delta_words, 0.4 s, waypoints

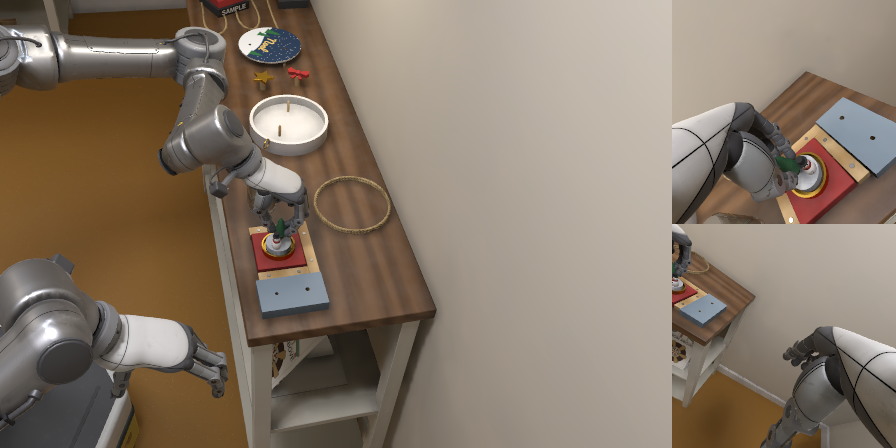R -154 791 449, 0 100 0, 98 0 19, 104, tips 9 -10 133, 25 112 135, 7 113 135, -11 113 131. L -26 923 845, 0 100 0, -100 0 -7, 12, tips 16 -35 134, 26 -64 135, 6 -62 135, -11 -47 60. Camera 995, 6 73 68, 100 -8 0

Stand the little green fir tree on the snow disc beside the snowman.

R right 0 tipaway 0 L down 12 cw 1 close 12t499486496i498508497m500505498r500501500
